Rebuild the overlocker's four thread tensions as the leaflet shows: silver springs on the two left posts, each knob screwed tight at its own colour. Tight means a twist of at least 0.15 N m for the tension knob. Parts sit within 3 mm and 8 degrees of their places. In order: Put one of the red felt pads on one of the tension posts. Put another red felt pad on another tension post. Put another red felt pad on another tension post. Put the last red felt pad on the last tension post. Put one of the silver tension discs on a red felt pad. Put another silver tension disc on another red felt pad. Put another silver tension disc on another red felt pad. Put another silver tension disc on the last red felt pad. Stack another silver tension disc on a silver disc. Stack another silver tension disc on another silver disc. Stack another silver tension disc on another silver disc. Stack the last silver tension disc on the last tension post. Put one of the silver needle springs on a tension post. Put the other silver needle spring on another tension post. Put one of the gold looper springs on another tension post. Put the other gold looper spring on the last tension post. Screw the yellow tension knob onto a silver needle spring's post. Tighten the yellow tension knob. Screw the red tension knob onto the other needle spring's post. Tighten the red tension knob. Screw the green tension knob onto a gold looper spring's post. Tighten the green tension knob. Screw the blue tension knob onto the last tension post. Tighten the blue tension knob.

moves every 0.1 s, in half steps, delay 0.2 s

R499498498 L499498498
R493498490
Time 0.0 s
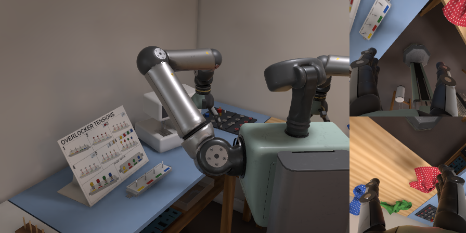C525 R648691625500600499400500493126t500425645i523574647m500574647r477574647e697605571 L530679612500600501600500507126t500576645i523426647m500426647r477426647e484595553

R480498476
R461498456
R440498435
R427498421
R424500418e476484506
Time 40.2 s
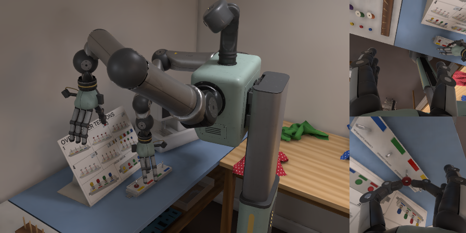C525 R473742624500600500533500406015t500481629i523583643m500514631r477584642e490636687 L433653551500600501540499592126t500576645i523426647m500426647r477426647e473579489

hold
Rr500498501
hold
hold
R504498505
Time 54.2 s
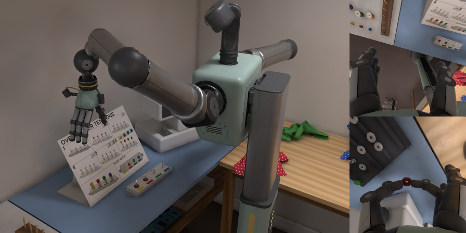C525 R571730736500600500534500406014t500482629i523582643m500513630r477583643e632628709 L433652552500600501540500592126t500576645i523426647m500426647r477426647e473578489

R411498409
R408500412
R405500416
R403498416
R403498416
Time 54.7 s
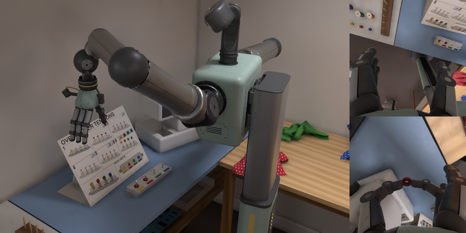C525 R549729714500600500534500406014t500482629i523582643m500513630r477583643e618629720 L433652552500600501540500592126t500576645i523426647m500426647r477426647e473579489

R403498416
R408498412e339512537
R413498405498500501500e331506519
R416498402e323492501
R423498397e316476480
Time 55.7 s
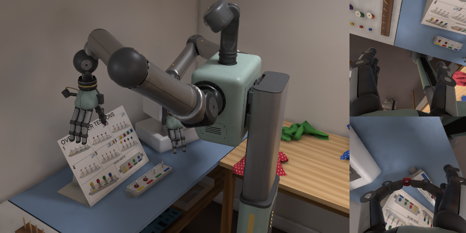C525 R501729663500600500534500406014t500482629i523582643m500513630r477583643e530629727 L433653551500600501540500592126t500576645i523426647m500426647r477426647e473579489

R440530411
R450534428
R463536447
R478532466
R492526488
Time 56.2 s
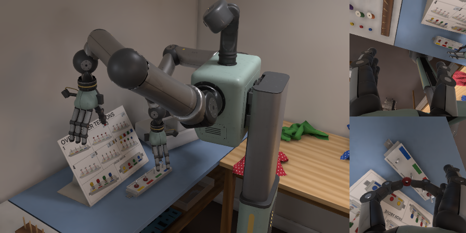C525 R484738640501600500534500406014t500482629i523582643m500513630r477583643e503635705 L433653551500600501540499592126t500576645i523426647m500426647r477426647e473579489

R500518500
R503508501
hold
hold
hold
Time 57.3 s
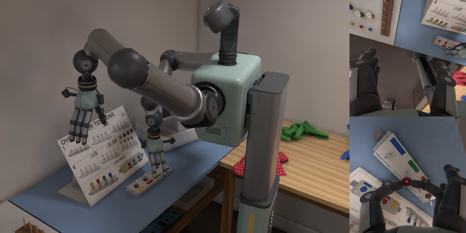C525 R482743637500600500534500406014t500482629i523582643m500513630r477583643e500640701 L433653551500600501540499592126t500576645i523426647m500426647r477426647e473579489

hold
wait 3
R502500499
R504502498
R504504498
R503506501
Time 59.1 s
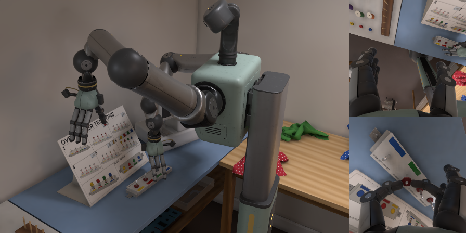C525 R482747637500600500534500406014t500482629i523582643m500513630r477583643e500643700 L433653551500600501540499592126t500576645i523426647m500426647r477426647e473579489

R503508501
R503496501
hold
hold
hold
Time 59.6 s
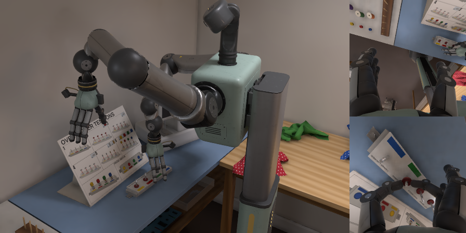C525 R482748637500600500535500406014t500482629i523582643m500513630r477583643e500644700 L433653551500600501540499592126t500576645i523426647m500426647r477426647e473579489

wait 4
R503500501
R503504501
R503508501
R503510501
R501510502
R503510501
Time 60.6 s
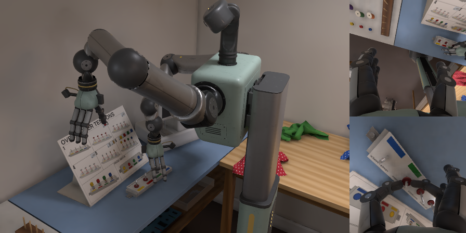C525 R482750637500600500534500406014t500482629i523582643m500513630r477583643e500645700 L433653551500600501540499592126t500576645i523426647m500426647r477426647e473579489

R502510499
R502510499
R503508501
R503508501
R503508501
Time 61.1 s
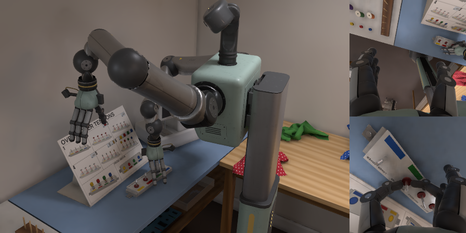C525 R482753637500600500535500406014t500482629i523582643m500513630r477583643e500647699 L433653551500600501540499592126t500576645i523426647m500426647r477426647e473579489

hold
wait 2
Rt500501499m500498499
Rt500499500m500501500
hold
Rt500499500
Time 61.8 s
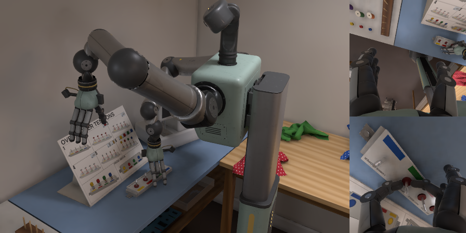C525 R482754637500600500534500406014t500482629i523582643m500513630r477583643e500648699 L433653551500600501540499592126t500576645i523426647m500426647r477426647e473579489

Rt500497500i500509495m500505500r500508495
Rt500494500i500514491m500508500r500513492
Rt500494500i500515490m500509500r500513491
Rt500496500i500512492m500506500r500511492
Ri500508494r500505496
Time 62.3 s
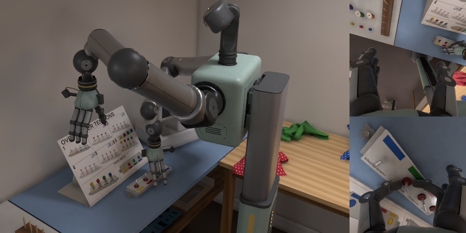C525 R482754637500600500534500406021t500479629i523589639m500518630r477589639e500648699 L433653551500600501540499592126t500576645i523426647m500426647r477426647e473579489

Ri500505496
Rr500504496
Rr500503497
Rr500503497
hold
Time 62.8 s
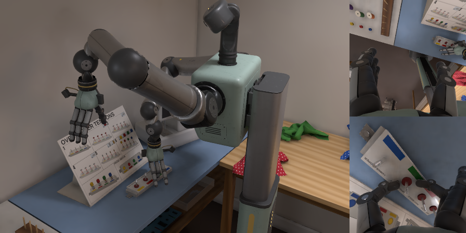C525 R482754637500600500534500406031t500475629i523602630m500523630r477599633e500648699 L433653551500600501540499592126t500576645i523426647m500426647r477426647e473579489

R503484501
R503466501
R506438508
R516416521500498500500e509436525
R534416546e525414541
R555434574e554424566
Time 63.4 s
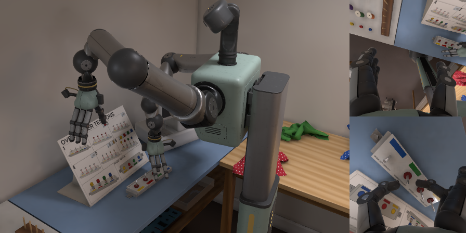C525 R483744638500600500535500406031t500475629i523602629m500523630r477599632e500644701 L433653551500600501540499592126t500576645i523426647m500426647r477426647e473579489

R569454590e583452581
R572468597e601470584
R571478600
R572488597
R575496598
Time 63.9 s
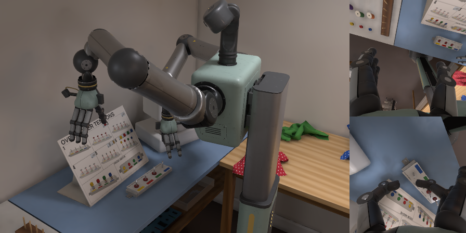C525 R500730662499600499535500406031t500475629i523602629m500523630r477599632e525626724 L433652552500600501540499592126t500576645i523426647m500426647r477426647e473579489

R573498599
R577500597
R578500594
R581498588
R588498583
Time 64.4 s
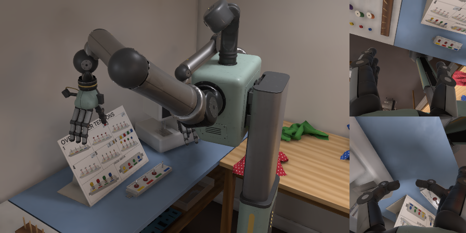C525 R520729689500600499535499406031t500475629i523602629m500523630r477599632e569628736 L433653552500600501540499592126t500576645i523426647m500426647r477426647e473579489

R593500581
R595500575
R596500573e630504439
R595500575e606478439
R595498580e584460443 Le499498503
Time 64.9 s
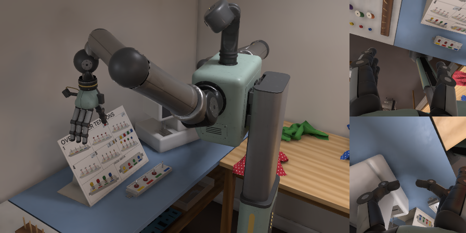C525 R542729709499600498535499406031t500475629i523602629m500523630r477599632e606634727 L433652552500600501540499592126t500576645i523426647m500426647r477426647e473579489

R591498584e566470446
R585500587e554482454
R581500588503500501500e539492460
R583504588e527492472
R582510586502500499500e515494484
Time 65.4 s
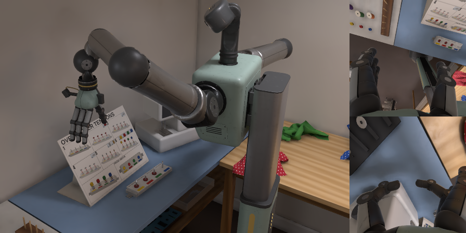C525 R567729732499600499535499406031t500475629i523602629m500523630r477599632e629628712 L433652552500600501540499592126t500576645i523426647m500426647r477426647e473578489

R581516588e501492497
R582522584e494502505
R580520585e488502512
R580522585e482504519
R580522585e475506527
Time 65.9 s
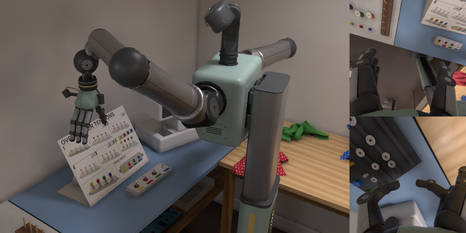C525 R591734759499600499535499406031t500475629i523602629m500523630r477599632e632626709 L433652552500600501540499592126t500576645i523426647m500426647r477426647e473578489

R580522585e465512533
R579524583e455514542
R575526578e441518544
R559534563e439524545
R541544543e441526535
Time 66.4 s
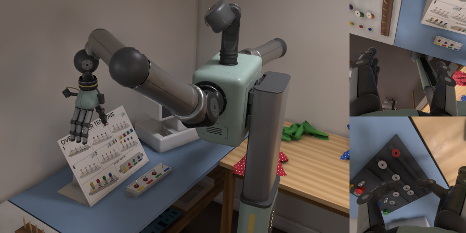C525 R611741780499600499535499406031t500475629i523602629m500523630r477599632e623629717 L433652552500600501540499592126t500576645i523426647m500426647r477426647e473579489

R521540523e455516527
R509530505
R503516497502500499500
hold
hold
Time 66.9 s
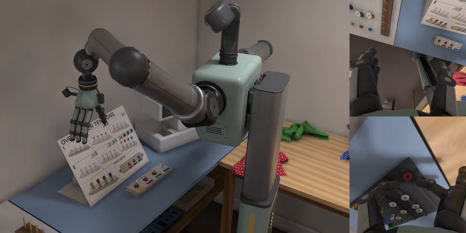C525 R618751789499600499535500406031t500475629i523602629m500523630r477599632e609634726 L433652552500600501540499592126t500576645i523426647m500426647r477426647e473579489

hold
hold
hold
R500498496
R499498494
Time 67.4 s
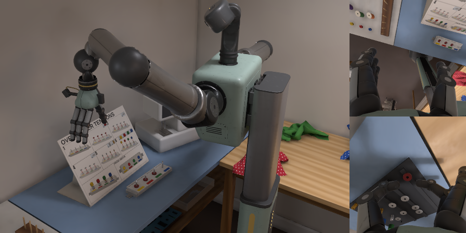C525 R618751789500600500535500406031t500475629i523602629m500523630r477599632e610634726 L433652552500600501540500592126t500576645i523426647m500426647r477426647e473579489

hold
hold
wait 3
R501506497
R501514497
R500516500500502500500
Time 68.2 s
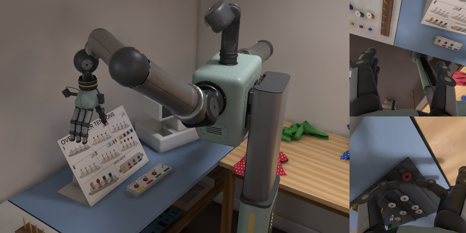C525 R618751788500600500535500406031t500475629i523602629m500523630r477599632e610634726 L433652552500600501540499592126t500576645i523426647m500426647r477426647e473579489

R502516499
R501512497
R500508496
hold
hold
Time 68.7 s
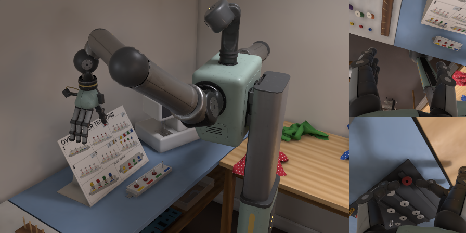C525 R618756788500600499534499406031t500475629i523602629m500523630r477599632e607635727 L433652552500600501540500592126t500576645i523426647m500426647r477426647e473579489

hold
Rt500504500m500497500
Rt500505500m500495500
hold
Rt500503500m500495500
Rt500503500m500495500
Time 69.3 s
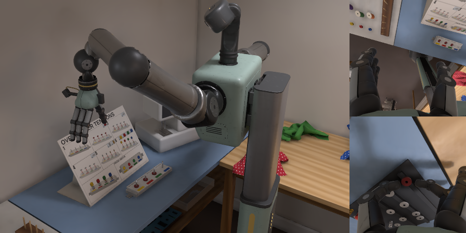C525 R618756788500600499534500406027t500477629i523602629m500521630r477599632e606635727 L433652552500600501540499592126t500576645i523426647m500426647r477426647e473579489

Rm500495500
Rt500503500m500495500
Rt500504500m500495500
Rt500500499m500499499
Rt500501498i500497502m500496497r500502498
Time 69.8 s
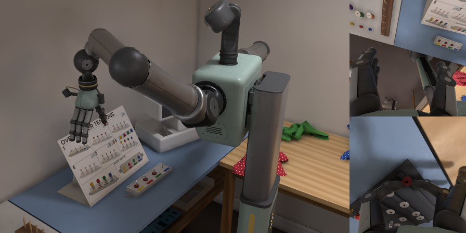C525 R618756788500600499534500406016t500481629i523602629m500515631r477599632e606635727 L433652552500600501540500592126t500576645i523426647m500426647r477426647e473579489

Rt500502498i500494505m500495497r500498501
Rt500503498i500494505m500495498r500496503
R501496497i500494505r500496503
R501492497i500494505r500498501
R501482497t500504499i500493505e507488497
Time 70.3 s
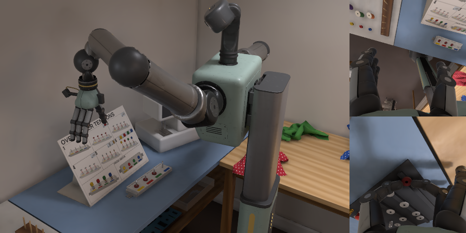C525 R618756788500600499534500406015t500481629i523598633m500514630r477594636e606635727 L433652552500600501540500592126t500576645i523426647m500426647r477426647e473579489

R500466500i500493504r500501499e511480495
R494448487i500494504m500495498
R476430471i500494504
R457430449i500494503
R439448427i500497502
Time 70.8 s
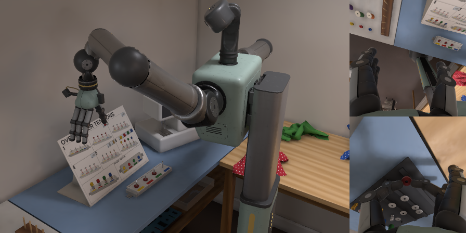C525 R617749787500600500534500406014t500482629i523588640m500513630r477588641e611631725 L433652552500600501540500592126t500576645i523426647m500426647r477426647e473579489

R424466414
R420474409i500499500e541484464
R420478411i500499500e533494470
R421478413
R422476410
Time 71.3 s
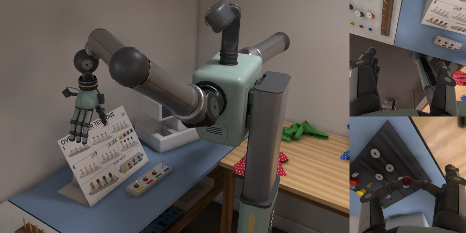C525 R600736768500600500535500406014t500482629i523584643m500513630r477587641e626621713 L433652552500600501540499592126t500576645i523426647m500426647r477426647e473578489

R422476410
R420480409e502504499
R420482409e494510507
R420486409e484510518
R420492409e471514528
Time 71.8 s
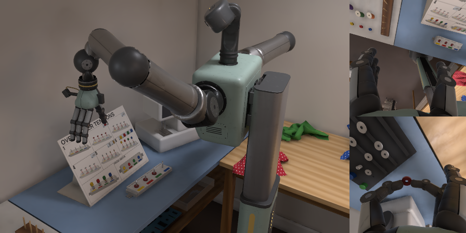C525 R579731744500600500535500406014t500482629i523583643m500513630r477587641e630619709 L433652552500600501540500592126t500576645i523426647m500426647r477426647e473578489

R416496411e459518540
R417500412e447526548
R411498415e425530558
R410500418
R406498422
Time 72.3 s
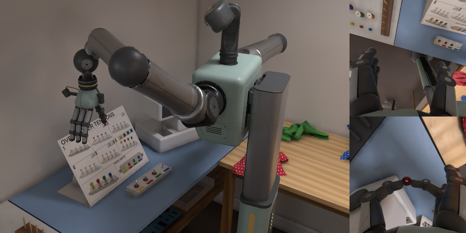C525 R554729718500600500535500406014t500482629i523583643m500513630r477587641e617626721 L433653552500600501540499592126t500576645i523426647m500426647r477426647e473579489

R408500423
R410498422
R413498419e355538533
R416498411e343526520
R422498406e334500507
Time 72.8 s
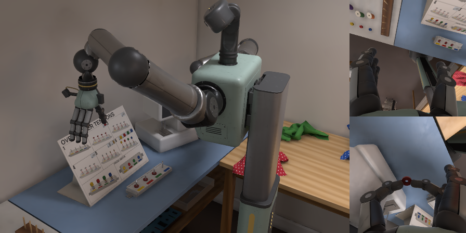C525 R528729696500600500535500406014t500482629i523583643m500513630r477587641e581637735 L433653552500600501540500592126t500576645i523426647m500426647r477426647e473579489

R425498402498500501500e326472488
R428498403e326454469
R432502403500500500500e329454447 Le500500504
R432508403e345474434
R437516410
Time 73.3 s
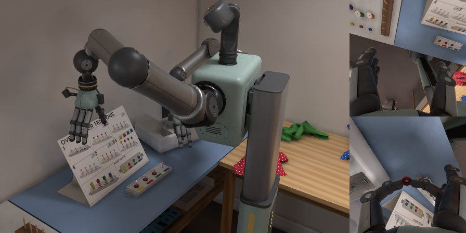C525 R506729671500600500535500406014t500482629i523583643m500513630r477587641e534630728 L433653552500600501540500592126t500576645i523426647m500426647r477426647e473578489

R444526420
R460538439
R478546466
R493544485
R501532497
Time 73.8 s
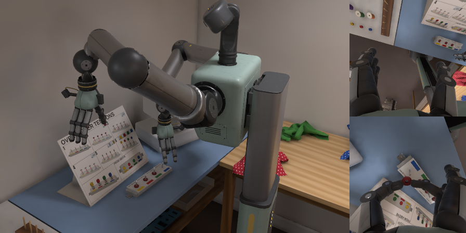C525 R491737650500600500535500406014t500482629i523583643m500513630r477587641e510636713 L433653551500600501540499592126t500576645i523426647m500426647r477426647e473579489

R503518501
hold
R503500501
hold
hold
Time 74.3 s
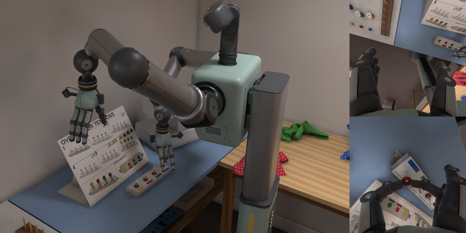C525 R491743649500600500535500406014t500482629i523583643m500513630r477587641e510640712 L433653551500600501540499592126t500576645i523426647m500426647r477426647e473579489

hold
hold
R503500503
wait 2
R503498501
hold
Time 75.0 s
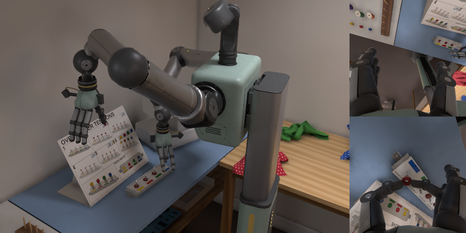C525 R491743649500600500535500406014t500482629i523583643m500513630r477587641e510640713 L433653551500600501540499592126t500576645i523426647m500426647r477426647e473579489

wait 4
R502500499
R502504499
R502506499
R502506499
R502504499
R503504501
R503504501
